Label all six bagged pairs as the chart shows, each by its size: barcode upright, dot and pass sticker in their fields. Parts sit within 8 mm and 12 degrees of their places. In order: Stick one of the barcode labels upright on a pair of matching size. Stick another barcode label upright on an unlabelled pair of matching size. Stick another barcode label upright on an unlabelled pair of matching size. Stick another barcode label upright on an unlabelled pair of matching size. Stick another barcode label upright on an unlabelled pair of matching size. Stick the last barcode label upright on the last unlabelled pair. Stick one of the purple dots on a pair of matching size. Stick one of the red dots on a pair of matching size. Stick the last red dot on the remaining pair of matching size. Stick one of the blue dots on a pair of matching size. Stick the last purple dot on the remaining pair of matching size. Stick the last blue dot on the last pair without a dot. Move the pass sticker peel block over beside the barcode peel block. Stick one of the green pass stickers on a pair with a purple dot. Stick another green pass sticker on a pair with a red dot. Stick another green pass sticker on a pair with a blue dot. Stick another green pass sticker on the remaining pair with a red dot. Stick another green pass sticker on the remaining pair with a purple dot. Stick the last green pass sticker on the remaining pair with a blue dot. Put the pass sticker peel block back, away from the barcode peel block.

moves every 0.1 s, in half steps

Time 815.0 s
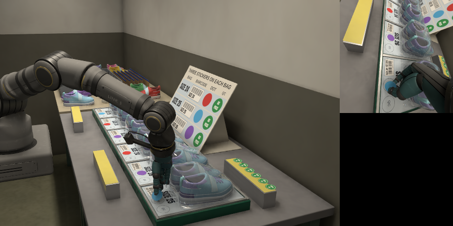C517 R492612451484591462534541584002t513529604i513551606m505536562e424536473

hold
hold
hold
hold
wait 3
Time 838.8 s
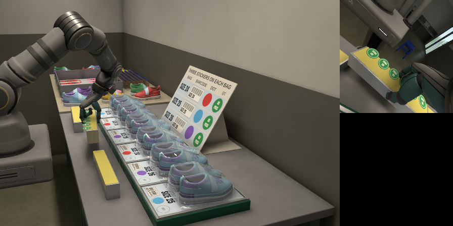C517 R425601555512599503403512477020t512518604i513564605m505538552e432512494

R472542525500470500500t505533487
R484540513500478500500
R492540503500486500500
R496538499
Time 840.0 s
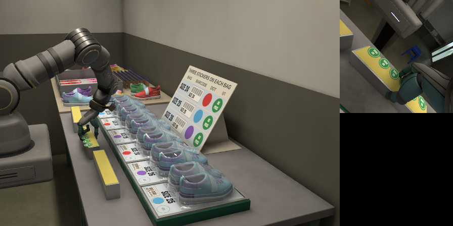C517 R423618558511599504407512464020t513518604i513564605m505538552e435524504

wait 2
R499500496t502518496i502481496
R497500496t500501500i500499500
R495500497t500499500i500501500
R495500497t500500499i500502500
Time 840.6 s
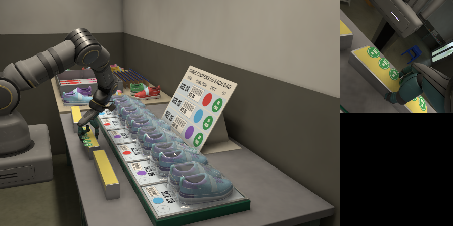C517 R422618558511599504407512465024t513514605i513564606m505538552e435524504

R495500497t500500499i500503500
R495498495t500500499i500503500
R495498497t500493500i500508500m500499504
Rt500488500i500513500m500500505
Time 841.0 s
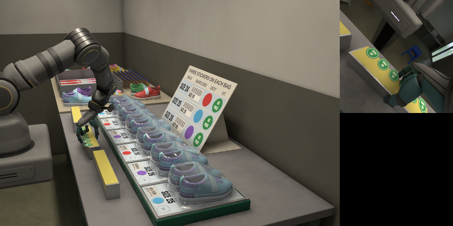C517 R421618557511599504407512464031t513509604i513569606m505537553e435524504

Rt501486500m500500506
R502496498t500493500i500505500m500500505
R502486498t500499500i500499500m500500504
R500474498t500503500m500500503
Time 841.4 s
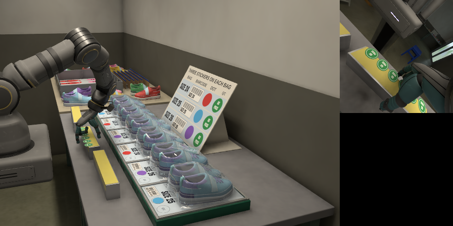C517 R421618557511599504407512464047t513499604i513579606m505537560e435523503

R500458498i500499500
R500446498
R502436498
R502434500
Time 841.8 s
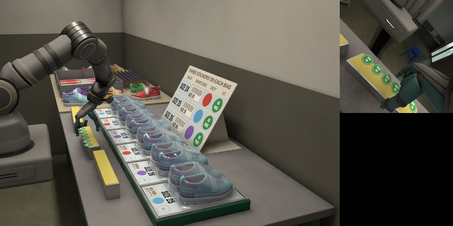C517 R421609557511599504407512464044t513501604i513578606m505537562e433518501

R502454498
R500476498500500500500
hold
hold
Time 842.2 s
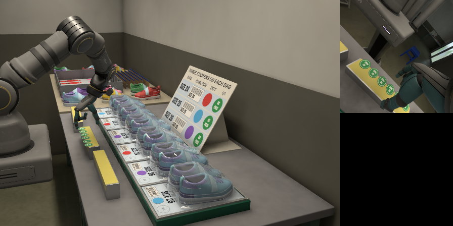C517 R421603557512599504407512465044t513501604i513578606m505537562e432515499

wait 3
R502500500
hold
hold
R502498498
hold
hold
R500494498505500491500t500506500i500496500
R495488497509500480500t500512500i500490500
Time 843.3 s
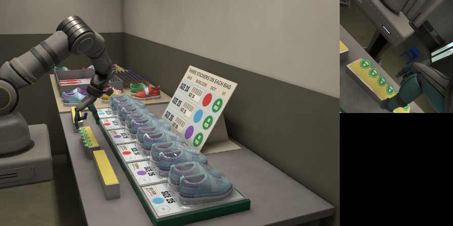C517 R421603557513599505407514465042t513502604i513577606m505537562e432515499

R491480495511500470500t500512500i500490500
R485476496515500465500t500511500i500490500
R475478496516500459500t500509500i500489500
R467484495517500457500t500508500i500488500
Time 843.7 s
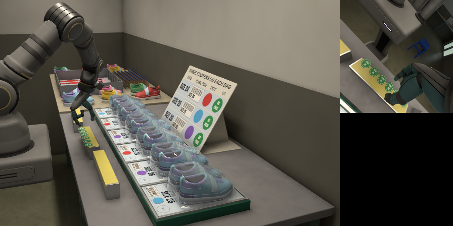C517 R420600557533594513413535467022t513516604i513563606m505537562e424505496

R461494496517500455500t500509500i500487500
R459506497519500454500t500510500i500493500
R461518496519500452500t500502500i500495499
R465526498519500452500t501512496i502485494m500500499
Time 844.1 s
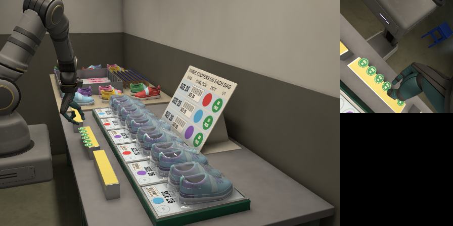C517 R413600557558578522427562472007t513525605i513552606m505537562e410497497

R471532499517500453500t500502500i500499500m500500501
R480534499517498455500t500506498i501495498m500499500
R488532498518498459500t501513495i502489495m500500498
R492528499517500465500t500498501i500503501m499500500
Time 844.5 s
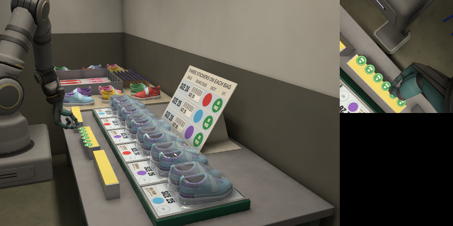C517 R410605557577557530447582479000t513533602i515542602m505536561e400496504

R498522498514500471500t500503500i500498500m500500499
R500516500509500478500t500495502i499508503m500500502
R502508500506500487500m500500501
hold
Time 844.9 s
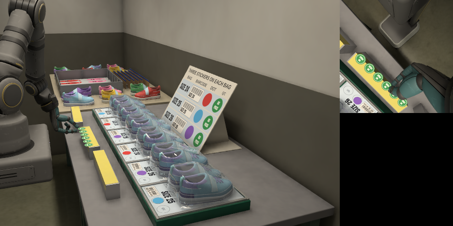C517 R410608557584543533460590484000t513530604i514548605m505537562e395498509

hold
R502500498
hold
R502502500
R504512499
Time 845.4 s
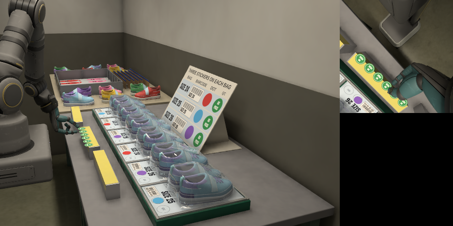C517 R410608557585542533461591485003t513528604i513550606m505537562e395499510

R506522499
R510530500
R515530504
R517522505
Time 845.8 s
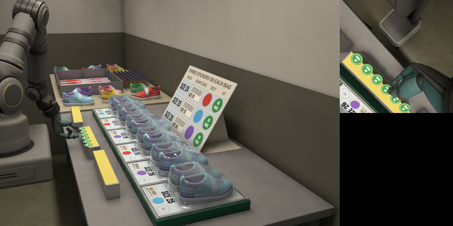C517 R411614558585542533461591485003t513528604i513550606m505537562e396501513

R519510505
R517502505
R515498504
R511494502
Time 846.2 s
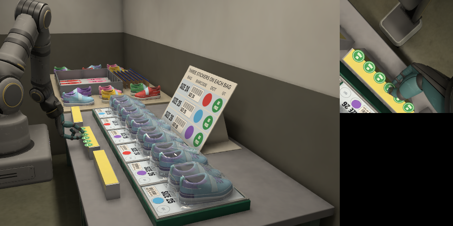C517 R414614559585542533461591485003t513528604i513550606m505537562e397503514

R506488501
R502480500
R504474497498500500500
R512466496495500509500
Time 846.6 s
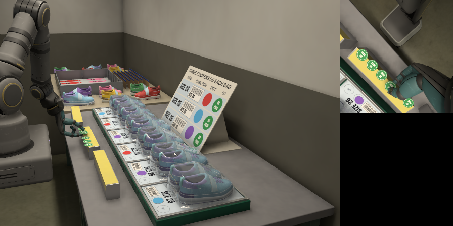C517 R414611559584543533461591484003t513528604i513551606m505537562e397501512

R526460496493500519500
R550460496488500528500
R576464494485498535500
R600476494484498541500
